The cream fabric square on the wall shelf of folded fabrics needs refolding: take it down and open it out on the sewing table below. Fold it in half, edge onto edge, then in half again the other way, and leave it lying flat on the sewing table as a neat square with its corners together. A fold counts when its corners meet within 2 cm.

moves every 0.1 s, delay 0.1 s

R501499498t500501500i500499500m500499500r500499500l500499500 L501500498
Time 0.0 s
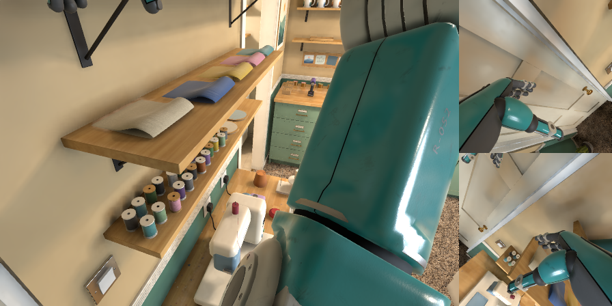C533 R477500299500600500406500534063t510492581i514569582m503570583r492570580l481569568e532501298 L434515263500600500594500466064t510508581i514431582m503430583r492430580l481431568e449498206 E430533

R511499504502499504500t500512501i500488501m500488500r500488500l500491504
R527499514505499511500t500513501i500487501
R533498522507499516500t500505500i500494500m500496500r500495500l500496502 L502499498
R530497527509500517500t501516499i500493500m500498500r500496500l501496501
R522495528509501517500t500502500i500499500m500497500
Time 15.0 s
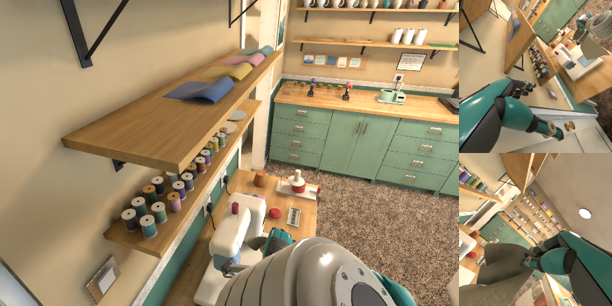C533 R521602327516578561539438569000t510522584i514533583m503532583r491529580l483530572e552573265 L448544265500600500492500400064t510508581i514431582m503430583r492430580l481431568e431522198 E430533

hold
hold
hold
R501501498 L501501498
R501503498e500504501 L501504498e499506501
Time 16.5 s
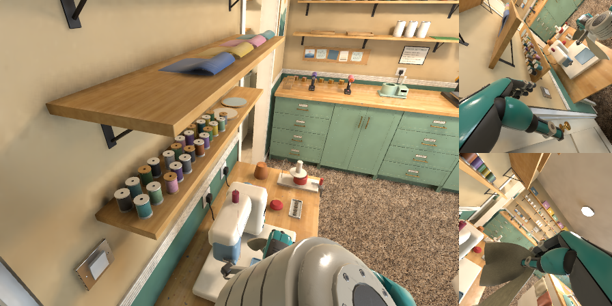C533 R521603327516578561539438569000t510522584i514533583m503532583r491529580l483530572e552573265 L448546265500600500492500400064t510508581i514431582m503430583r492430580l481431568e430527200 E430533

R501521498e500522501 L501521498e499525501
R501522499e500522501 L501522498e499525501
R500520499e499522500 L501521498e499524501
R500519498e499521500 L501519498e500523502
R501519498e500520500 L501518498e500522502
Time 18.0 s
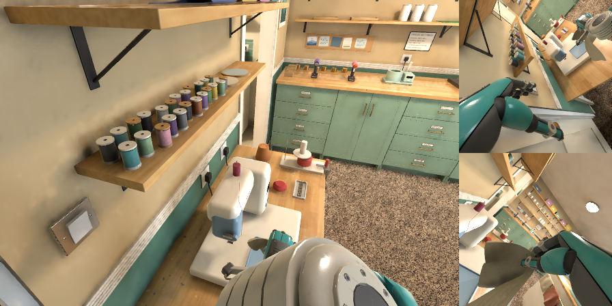C533 R521603327516578561539438569000t510522584i514533583m503532583r491529580l483530572e552573265 L449546265500600500492500400064t510508581i514431582m503430583r492430580l481431568e430531202 E430533

R501519498e500520500 L501519498e499522501
R501519499e500520500 L501520498e499523501
R501519499e500520501 L501520498e499523501
R501520499e500521501 L501520498e499523501
R501521498e500522500 L501520498e499524502
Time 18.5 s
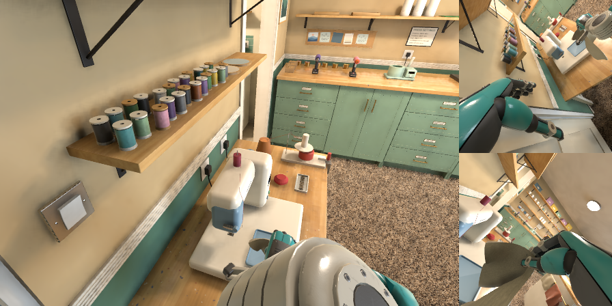C533 R522603327516578561539438569000t510522584i514533583m503532583r491529580l483530572e552572265 L449546265500600500492500400064t510508581i514431582m503430583r492430580l481431568e430532202 E430533

R500519498e500522500 L501519498e499524502
R500516498e501520501 L501516499e500522503
R501512499e501516501 L501513499e500518503
R501508499e500510501 L501508498e500513502
Re500505500 L501503498
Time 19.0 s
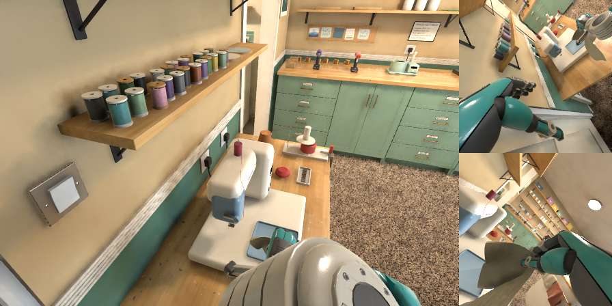C533 R522601327516578561539438569000t510522584i514533583m503532583r491529580l483530572e553572265 L450544265500600500492500400064t510508581i514431582m503430583r492430580l481431568e430532203 E430533

hold
hold
hold
E504505
E521526
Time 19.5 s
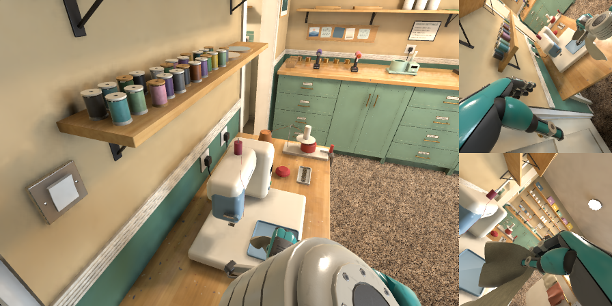C533 R522601327516578561539438569000t510522584i514533583m503532583r491529580l483530572e553572265 L450544265500600500492500400064t510508581i514431582m503430583r492430580l481431568e430533204 E430533

E542553
E557571
E555568
L500500498 E537546
hold
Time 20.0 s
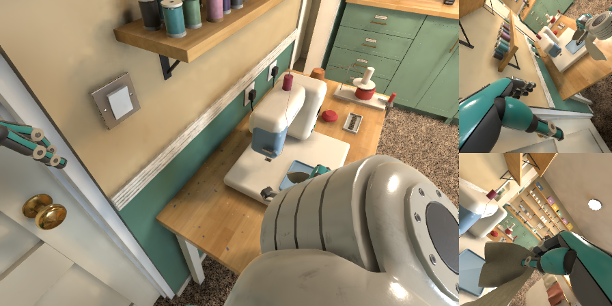C549 R543596322529578556553438558000t510522584i514533583m503532583r491529580l483530572e560567254 L459539277500600500470500405064t510508581i514431582m503430583r492430580l481431568e426528222 E443549

hold
hold
hold
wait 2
R514504500504497501500
R527509503507494502500
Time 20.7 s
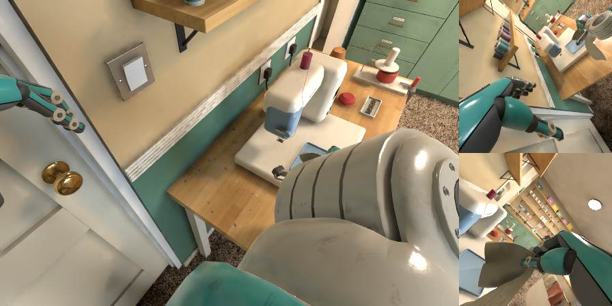C552 R547595320531578555555438556000t510522584i514533583m503532583r491529580l483530572e560566252 L461538279500600500466500406064t510508581i514431582m503430583r492430580l481431568e425527226 E445552

R530515505508490502500
R523520508507488501500
R508524509505487501500
R493525510503488502500e492514508
R482522511501490502500e489518510
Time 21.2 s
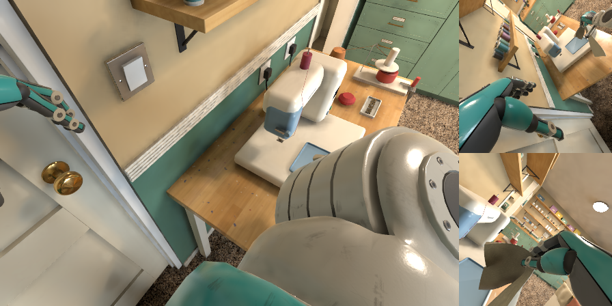C552 R557604325518571568547433558000t510522584i514533583m503532583r491529580l483530572e563562251 L461538279500600500466500406064t510508581i514431582m503430583r492430580l481431568e425527226 E445552

R477518513501492501500 L500500498
R475515514501493500500
R474514515500494501500
R474513515500494501500
R474513515501494500500
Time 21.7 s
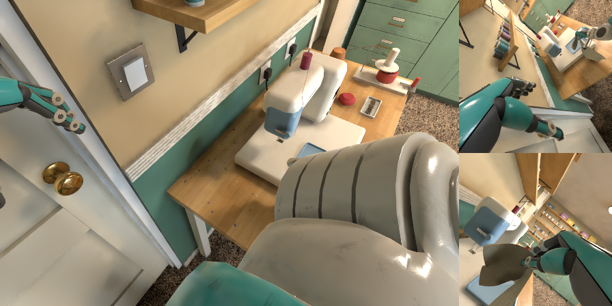C552 R545614332506570571539433563000t510522584i514533583m503532583r491529580l483530572e557572258 L461538279500600500466500406064t510508581i514431582m503430583r492430580l481431568e425527226 E445552

R473514514500494500500
R473514514500494501500
R474514513500495500500
R474514513501495500500
R473515512503494499500
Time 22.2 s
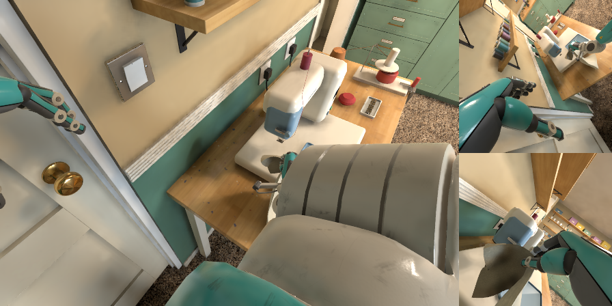C552 R531622341498570571533433567000t510522584i514532583m503532583r491529580l483530572e549579267 L461538279500600500466500406064t510508581i514431582m503430583r492430580l481431568e425527225 E445552

R474514510504494498500
R484508505
hold
R500499498
hold
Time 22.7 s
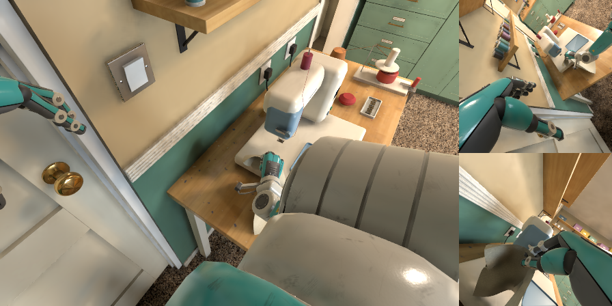C552 R521627345495567574527430566000t510522584i514532583m503532583r491529580l483530572e540583274 L461538279500600500466500406064t510508581i514431582m503430583r492430580l481431568e426527225 E445552

hold
hold
hold
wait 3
L500500498
Re502502501 L500502498e500505501
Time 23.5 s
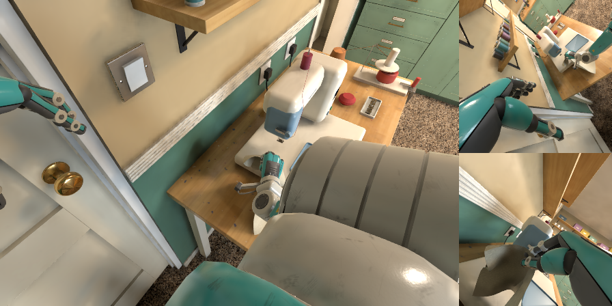C552 R521627345495567574527430566000t510522584i514532583m503532583r491529580l483530572e540583274 L461538279500600500466500406064t510508581i514431582m503430583r492430580l481431568e426527225 E445552

L501505498e500508501
Re505506498 L501507498e500510502
Re505507497 L500508498e500512502
Re506509496 L500510498e500514502
Re506511496 L500513498e500516502
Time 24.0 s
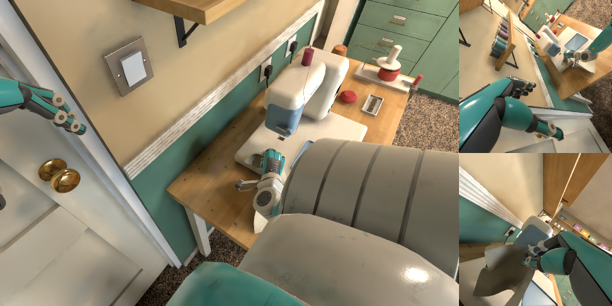C552 R521624345495567574527430566000t510522584i514532583m503532583r491529580l483530572e543581273 L461538279500600500466500406064t510508581i514431582m503430583r492430580l481431568e426528226 E445552

Re507512495 L501515498e500518502
R500498499e508513495 L501517498e500519502
Re508515496 L501518498e500521502
Re508516496 L500519498e500522502
Re508516497 L500520498e499523502
